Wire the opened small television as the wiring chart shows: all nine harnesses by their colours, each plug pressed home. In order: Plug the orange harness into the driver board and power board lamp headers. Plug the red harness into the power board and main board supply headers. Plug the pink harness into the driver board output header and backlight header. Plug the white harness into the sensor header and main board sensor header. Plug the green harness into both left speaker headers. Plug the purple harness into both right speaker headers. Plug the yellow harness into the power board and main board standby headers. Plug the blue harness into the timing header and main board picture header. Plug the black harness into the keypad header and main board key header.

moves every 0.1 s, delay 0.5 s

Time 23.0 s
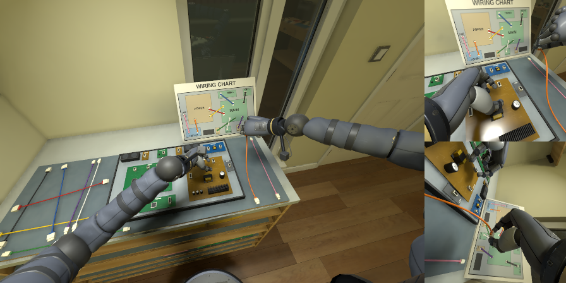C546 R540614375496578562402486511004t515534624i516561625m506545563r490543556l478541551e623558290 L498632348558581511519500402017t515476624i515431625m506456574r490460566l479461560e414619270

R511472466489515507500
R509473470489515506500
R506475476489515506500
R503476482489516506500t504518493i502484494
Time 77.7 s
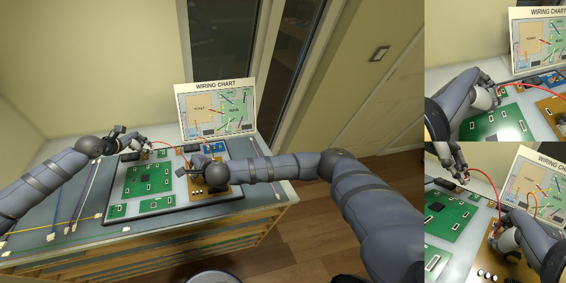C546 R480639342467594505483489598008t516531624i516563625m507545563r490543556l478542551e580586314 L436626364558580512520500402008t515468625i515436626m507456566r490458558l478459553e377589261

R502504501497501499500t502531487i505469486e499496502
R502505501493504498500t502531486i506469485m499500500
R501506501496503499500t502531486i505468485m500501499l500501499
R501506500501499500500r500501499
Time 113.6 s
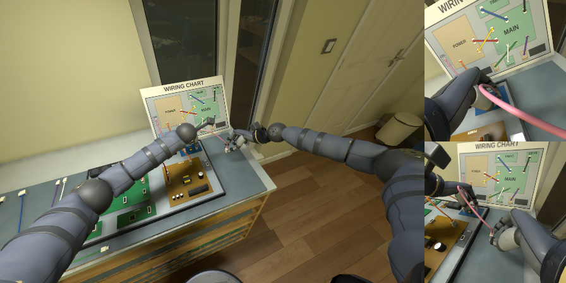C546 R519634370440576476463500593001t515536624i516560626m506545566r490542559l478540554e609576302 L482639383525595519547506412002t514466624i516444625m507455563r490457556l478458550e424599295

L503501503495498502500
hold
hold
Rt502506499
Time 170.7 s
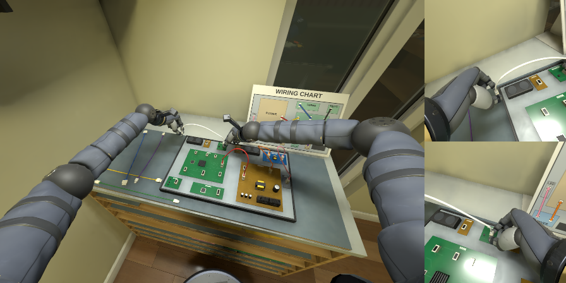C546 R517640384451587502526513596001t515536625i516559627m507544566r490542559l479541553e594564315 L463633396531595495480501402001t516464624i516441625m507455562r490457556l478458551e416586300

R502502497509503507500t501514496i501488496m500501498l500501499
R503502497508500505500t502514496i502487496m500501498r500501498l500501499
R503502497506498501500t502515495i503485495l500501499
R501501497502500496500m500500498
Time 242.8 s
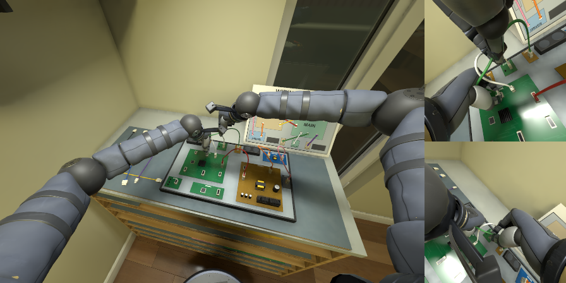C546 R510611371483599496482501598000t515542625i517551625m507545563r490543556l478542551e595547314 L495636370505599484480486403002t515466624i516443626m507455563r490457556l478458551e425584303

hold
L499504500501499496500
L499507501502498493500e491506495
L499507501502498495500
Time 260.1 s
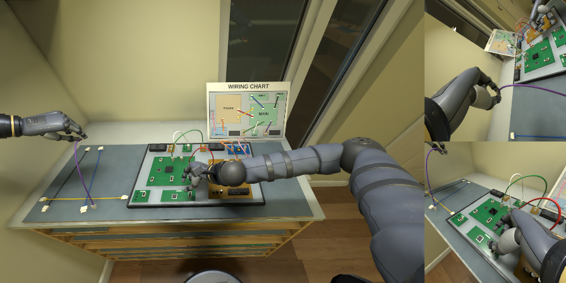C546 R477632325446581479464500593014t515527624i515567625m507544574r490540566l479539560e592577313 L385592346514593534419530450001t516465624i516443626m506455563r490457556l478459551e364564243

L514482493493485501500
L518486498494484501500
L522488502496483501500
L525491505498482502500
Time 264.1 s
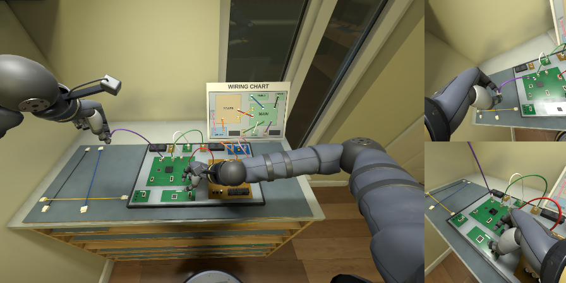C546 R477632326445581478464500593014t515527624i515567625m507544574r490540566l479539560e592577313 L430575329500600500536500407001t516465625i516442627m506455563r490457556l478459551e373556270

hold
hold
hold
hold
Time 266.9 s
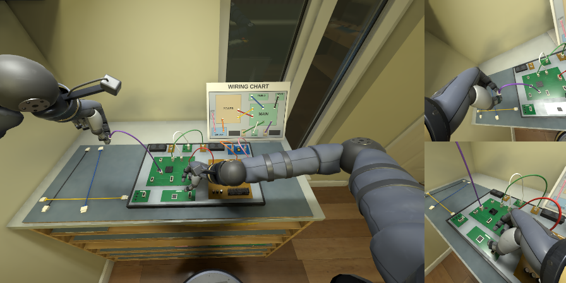C546 R477632326445581478464500593014t515527624i515567625m507544574r490540566l479539560e592577313 L430575329500600500536500407001t515466625i516442627m506455563r490457556l478459551e373556270

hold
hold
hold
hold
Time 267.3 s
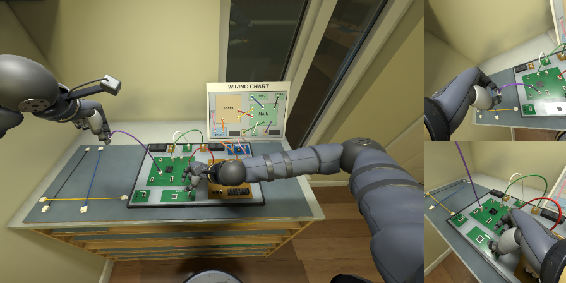C546 R477632326445581478464500593014t515527624i515567625m507544574r490540566l479539560e592577313 L430575329500600500536500407001t515466625i516442627m506455563r490457556l478459551e373556270

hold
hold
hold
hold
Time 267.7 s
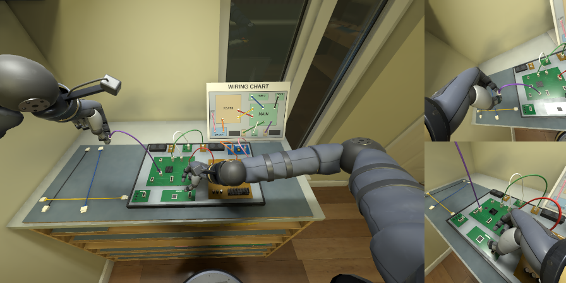C546 R477632326445581478464500593014t515527624i515567625m507544574r490540566l479539560e592577313 L430575329500600500536500407001t515466625i516442627m506455563r490457556l478459551e373556270

R495498503502501498500
R489496506504503496500
R480493511506505493500
R473492516509507490500
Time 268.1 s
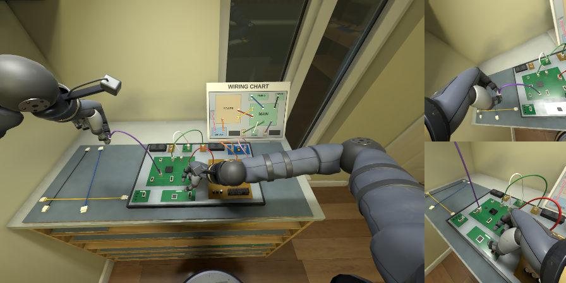C546 R477632326445581478464500593014t515527624i515567625m507544574r490540566l479539560e592577313 L430575329500600500536500407001t515466625i516442627m506455563r490457556l478459551e373556270

R469490518510508489500e450491517
R470490517510508489500e449489514
R477492513508506491500e459493508
R486495508506504495500e474495504
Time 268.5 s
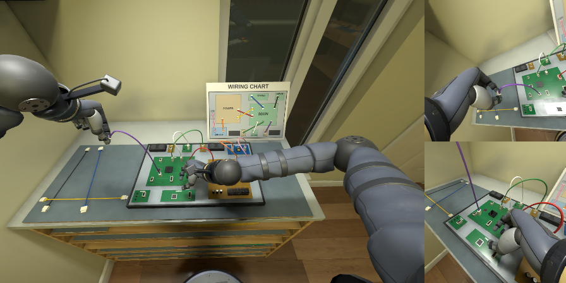C546 R471631330450586487468496595014t515527624i515567625m507544574r490540566l479539560e584577316 L430575329500600500536500407001t515466625i516442627m506455563r490457556l478459551e372556270

R494497503503502498500e487497502
R499499501
hold
hold
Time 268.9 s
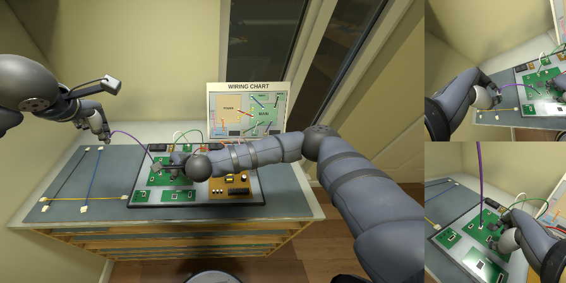C546 R461628336462593501476489597014t515527624i515567625m507544574r490540566l479539560e565574321 L430575329500600500536500407001t515466625i516442627m506455563r490457556l478459551e373556270

R493504497497500498500 Lt503490497
R486507495495499496500
R483508495496499496500
R485508497t500503500i500496500
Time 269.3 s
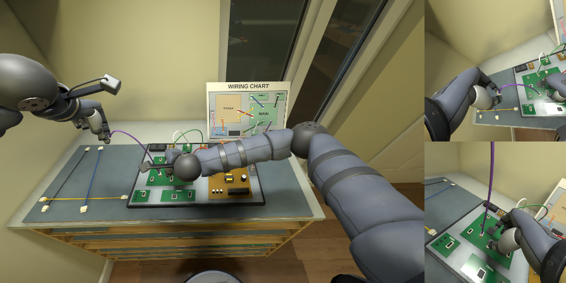C546 R459627338464593505478487597014t515527624i515567625m507544574r490540566l479539560e562573322 L430575329500600500536500407001t515466625i516442627m506455563r490457556l478459551e373556270

R491505498500500500500t500504500i500495500
R497502499t500504500i500495500
Rt500504500i500495500
R500500500t500503500i501495500
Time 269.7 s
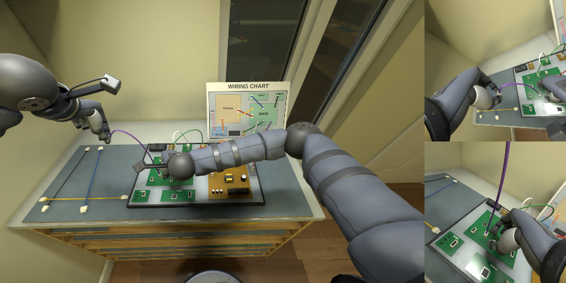C546 R455629336468595500476492597014t515527624i515567625m507544574r490540566l479539560e556573322 L430575329500600500536500407002t516466625i516442627m506455563r490457556l478459551e373556270

Rt500503500i501494500
Rt500504500i501494500
Rt500502500i500497499
Rt501506498i501494497m500500498r500500498l500500498
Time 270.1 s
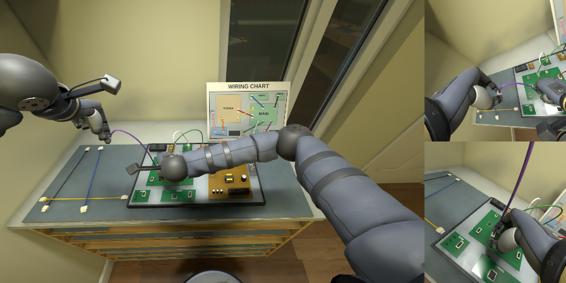C546 R452631335468595500477493597005t515532624i515560626m507544574r490540566l479539560e553574321 L430575329500600500536500407002t517466625i516442627m506455563r490457556l478459551e373556270

Rt501511496i501490495m500500497r500500497l501500497 Lt500490497
Rt501511496i502490496m500500497r500500497
Rt501511497i502490497m500500497r500500497l501501497
Rm500500497r500500497
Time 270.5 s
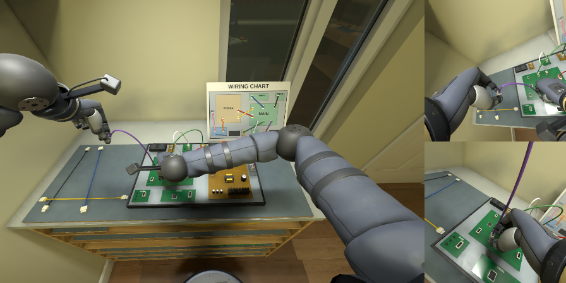C546 R452631336468595500477493597003t515532625i516557626m507544574r490540566l479539560e553574321 L430575329500600500536500407002t517466625i516442627m506455563r490457556l478459551e373556270

R500499500m500500497r500500497l500500498
R500496503m500500497r500500497l500500498 L499501502500500499500t501491498i501510497m500500501r500501501
R499491508500501500500 L497503505501501498500i501509497
R499482516499502499500m500500497r500501497l500501498e497485503 L493509510501502496500t501492497m500500502r500501501l500500501
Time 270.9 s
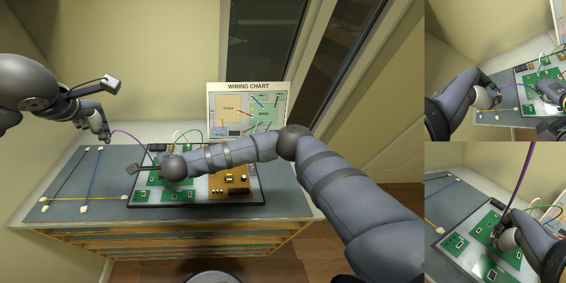C546 R452631336468595500476492597002t515534624i516557625m507544571r490540563l479539556e553574321 L430575329500600500536500407001t516465625i516442627m506455563r490457556l478459551e373556270

R498474522e496479504 L488516516501503493500t501492497i501508497r500500501
R497467528499502499500m500500497l500501498e497476504 L481525521502505490500r500500501
R497466532499503498500r499501499e494478503 L477531525503507487500t501491498i501509498
R497470536498504497500e489479502 L476534527504508485500t501490497i501510497
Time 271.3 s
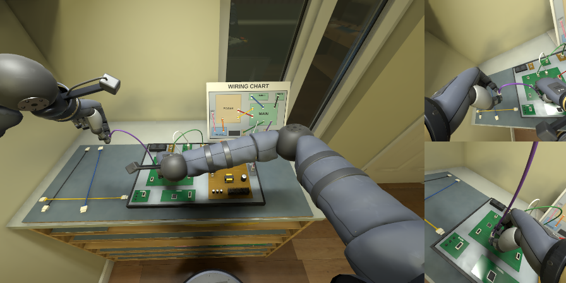C546 R452628338468595500478493597002t515534624i517557625m507544567r490540559l479540553e553573322 L429576330502600501535500406002t516466625i516442626m506455564r490458557l478459551e372557269

R498480539497506497500m500501499r500501499l500501499e487486500 L476535527504508485500t501489497i501512496m500500499r500500499
R498492543497508496500e481493498 L476536528504507486500t501488497i502513496l501500499
R500505546496509494500e474498496 L477537530504507486500t501487496i502513495m500500498r499499499
R500513545496510494500e469502494 L480537531503506488500t501486495i502514495l500500499
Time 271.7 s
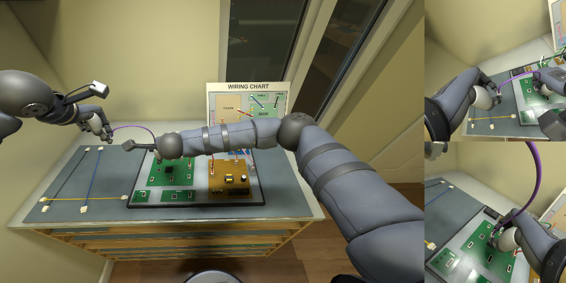C546 R451615351470596499481495598002t515534624i517557625m507544564r490541557l478541551e551564323 L422588340518598502526497404002t516465624i516442627m506455565r490458558l478459552e368562259

R500518542496510494500 L481536532503505490500t501487496r500499499
R501526532497508495500 L483537532503504491500
R503533521499506497500 L484536533502504492500
R505538510 L485536533502504493500
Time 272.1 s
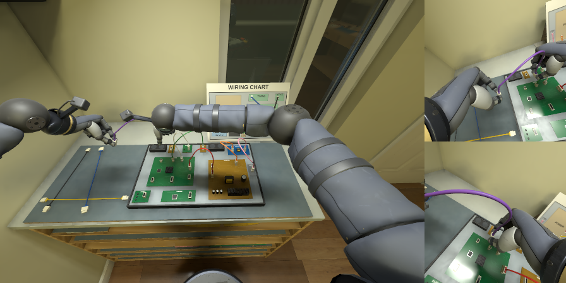C546 R450613370477597496493502600002t515534624i517557625m507545563r490542556l478542551e543561323 L412604353538592503515497401001t515465625i516443626m506455563r490457557l479459551e367567253

R505538503 L485536533502503493500
R504530499500501500500 L486533530502503493500
R502519498 L489528525502503494500
R501508499 L493520518502502496500
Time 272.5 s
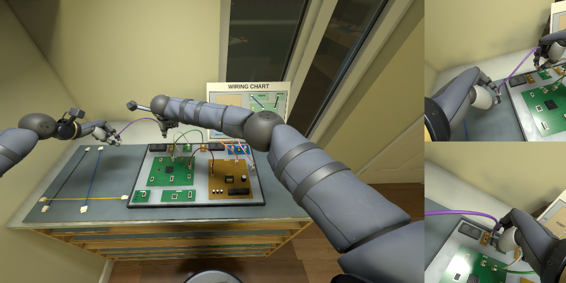C546 R452625382483598494503507600002t515534624i517557625m507545563r490542556l478542551e530565319 L405619367550587502507498400001t515466625i516443626m506455563r490457556l478459551e372576260

L496512510501501498500
Rt502511496r499501500 L498505504
R500500499 Lt501489496i502511496
L501499501t501492498i501508498
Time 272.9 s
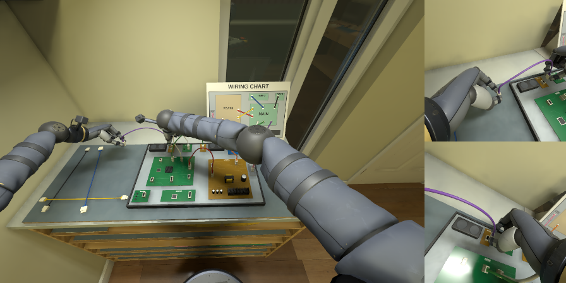C546 R453636381483598494504507600002t515534624i517557625m507545563r490542556l478542551e528572316 L400631377558582501503499400001t515466625i516443626m506455563r490457556l478459551e383585274

Lt501493498i501507498m500500502r500501501l501500501
Lr500501502l501500502
Lm500500503r500501502l501501502
Lr500501502
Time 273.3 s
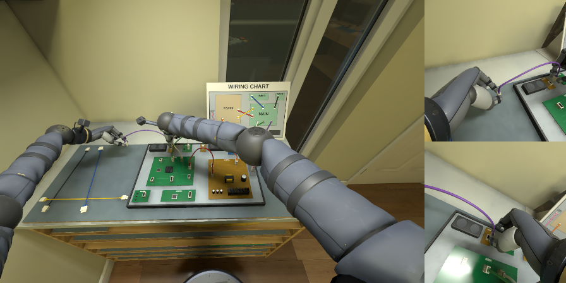C546 R453636382483598494504507600002t516534624i517557625m507545563r490543556l478542551e527572317 L399634380559581501502500400001t515466624i516443626m506455563r490457556l478459551e387586279

hold
R501499500
hold
hold
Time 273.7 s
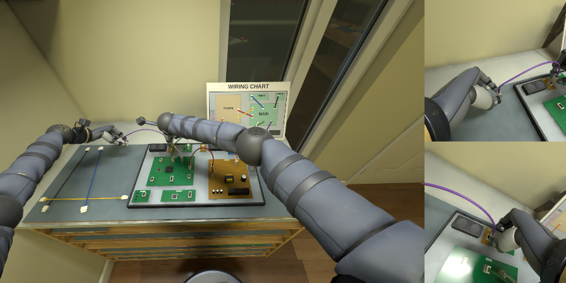C546 R453636382483598494504507600002t516534624i517557625m507545563r490543556l478542551e527572317 L399634380559581501502500400002t515466624i516442626m506455566r490458559l479460553e387586279

hold
R500505500501499500500t502511497i501488496
R501509499502498501500
R500508499
R500504501
R499502501500499500500t502512496
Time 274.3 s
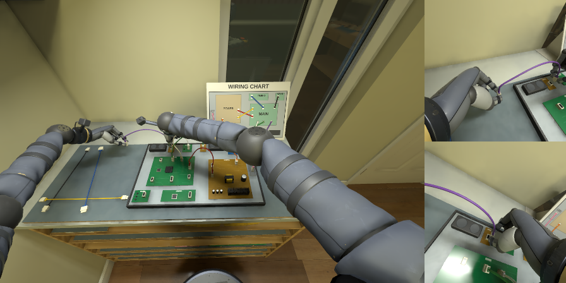C546 R453636382483598494504507600002t516534624i517557625m507545563r490543556l478542551e528572317 L399634380559581501502500400002t515466624i516442626m506455566r490458559l479460553e387586279

R498501502500498500500
R497501503501497502500
R498501502503497504500 L500500500
R501501501505500505500
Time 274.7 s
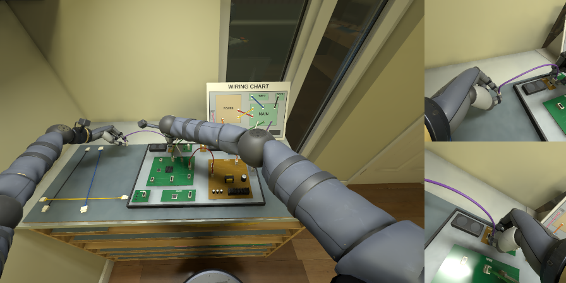C546 R453639382482598496503505600002t516534624i516557626m507545563r490543556l478542551e528574316 L399634380559581501502500400002t515466624i516442626m506455566r490458559l479460553e387586279

R502501499507503507500t500512497
R503502498507504508500e519511503
R504502498507503508500
R505503497506500508500e521517501
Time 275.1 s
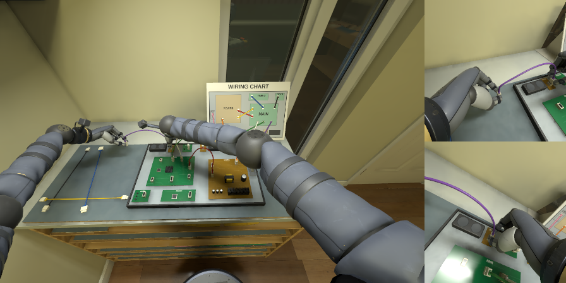C546 R452639383480598496499504600002t517534624i516557626m507545563r490543556l478542551e529575317 L399634381559581501502500400002t515466624i516442626m506455566r490458559l479460553e388586279

R505503498505497506500e521516499
R505502498503500503500
R503502498500504501500
R500502500497502498500 Lt499493498m500501501l500500501
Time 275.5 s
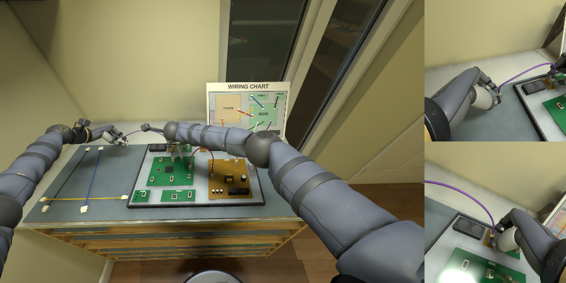C546 R452639382469595508503493600002t517534624i516557626m507545563r490543556l478542551e537578318 L399634380559581501502500400002t515466624i516442626m506455566r490458559l479460553e387586279

R497502502495499495500
R497502502496498496500t499511496
hold
hold
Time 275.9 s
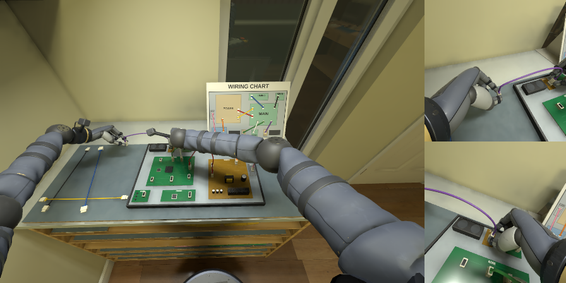C546 R453639381464593512503488599002t517534624i516557626m507545563r490543556l478542551e542582318 L399634380559581501502500400002t515466624i516442626m506455566r490458559l479460553e387586279

hold
R500503500501497500500t500519493i504481491l500500501
R500503500501496499500t501526489i505474487 Lt502493498
R501504501497502499500i503474487
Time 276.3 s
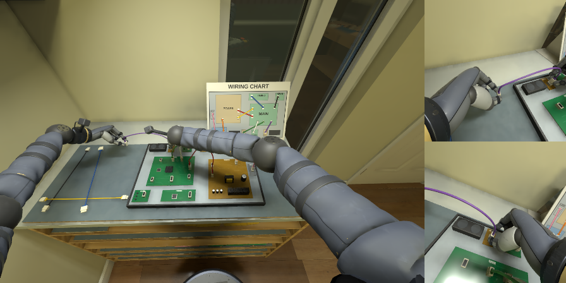C546 R453640382468595507502493600002t516534624i516557626m507545563r490543556l478542551e539581318 L399634380559581502502500400001t514466624i516442626m506456567r490458559l478460554e387586279

R500505502492508500500
R501506501496505500500t502526489l501500500
R501506500502498499500
hold
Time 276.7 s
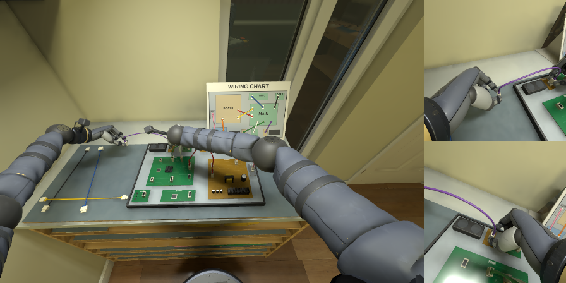C546 R453640382468595507499492600001t517534624i520556625m507545563r490543556l478542551e540581318 L399634380559581502502500400001t514466624i516442626m506456567r490458559l478460554e387586279

hold
hold
hold
R500508501498500500500t504533484i506469482
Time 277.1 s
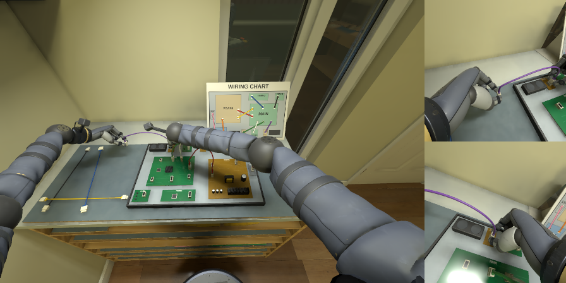C546 R453640382468595504505497600001t515535624i517556625m507545563r490543556l478542551e538581318 L399634381559581502502500400001t515466624i516442626m506456567r490458559l478460554e387586280

R500509501497499500500t504534483i506467481
R501509500501500499500t505534483
R501509499506500499500
R502510500501500499500
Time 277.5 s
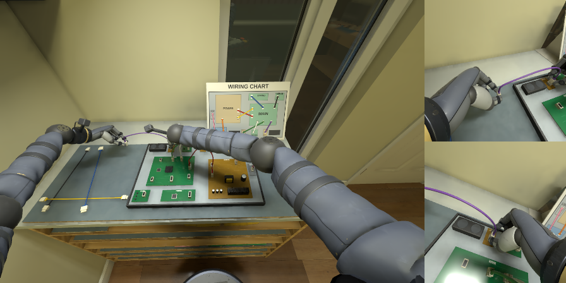C546 R453640382468595505503496600001t515535624i517556625m507545563r490543556l478542551e538581318 L399633381559581502502500400001t515466624i516442626m506456567r490458559l478460554e387586280

R502510502494500499500
R501510501498500499500e498499499
R500510500505500499500
R501510500503501499500
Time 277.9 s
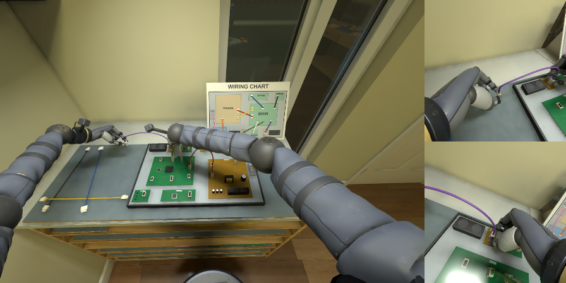C546 R452641382468594507502493600000t516535624i517556625m507545563r490543556l478542551e538582318 L399633381559581502502500400001t515466624i516442626m506456567r490458559l478460554e387586280

R502508501498501500500
R502508501497500500500
R501508501498500499500
hold
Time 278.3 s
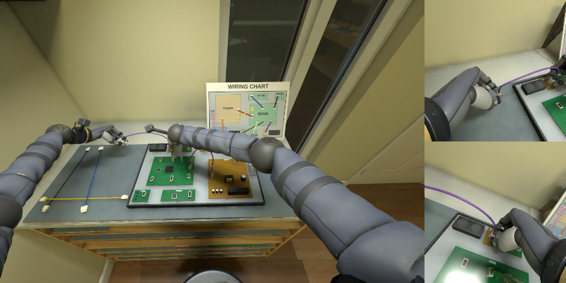C546 R453641382468595506502494600000t516535624i517556625m507545563r490543556l478542551e538581318 L399633381559581502502500400001t515466624i516442626m506456567r490458559l478460554e387586280

hold
R501504501t503526489i505474487
R500501500t501509497i501491497
R500501500t500499500i500501500 L501500501
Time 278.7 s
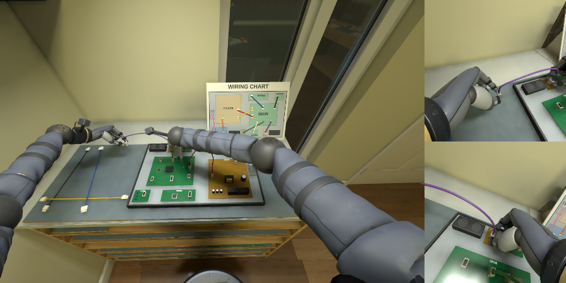C546 R452642382468594506502494600000t516535624i517556625m507545563r490543556l478542551e538581318 L399634381559581502502500400001t515466624i516442626m506456567r490458559l478460554e387586280

R501500500t500498500i500502500 L504498498499500501500
R504496500t500498500i500503500 L512495494499499502500e489497489
R507491500t500497500i500504500 L521492490498498503500e483493483
R509481500500500499500t500494500i500507500m500498503r500499502l501498502 L529487486497498504500t501492498
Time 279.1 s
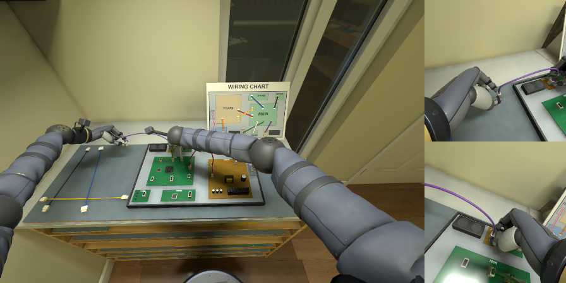C546 R452641382468595506502495600001t516535624i516556625m507545563r490543556l478542551e538581318 L399634381559581502502500400001t515466624i516442626m506456567r490458559l478460554e387586280

R511472500500500498500t500496500i499506500m500499504r500498506l500499502 L535483483497498504500t501491497i501509497m500500499l500500499
R509462501500500496500m500499508r500499505l500498505e507476509 L535484484498498503500t502490497i502510497m500499498r500499499l500499499
R506456502499500493500l500500504 L533488486498498502500t502488496i502511496m500499497r500499498l500499498
R502453503499500491500m499501504r500500502l500500502 L532497488498499501500t501487496i502513496
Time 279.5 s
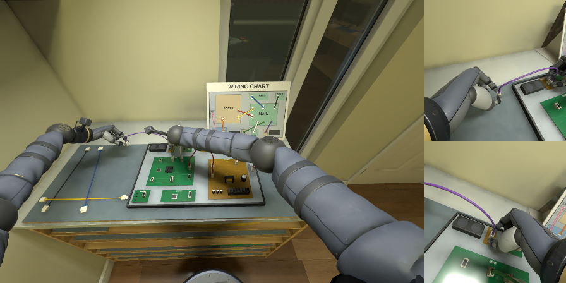C546 R454640382469595505502495600006t516532624i516559625m507545563r490543556l478542551e540580318 L402632379558582501503499400001t515466624i516442626m506456567r490458559l478460554e383584275

R502455504499500492500m499500502r500500502l500500502 L532507489498499500500t501486496i502514495m500500498r499499498
R510464507500500497500m500500502r500500502 L534516489497498501500l500499499
R522477510499499502500m500500502r500500502 L536520488497498503500t502491498i502510497
R534493515498498508500m500500502l501500501e539500504 L534520489498499503500t501493498i501507498l501500500
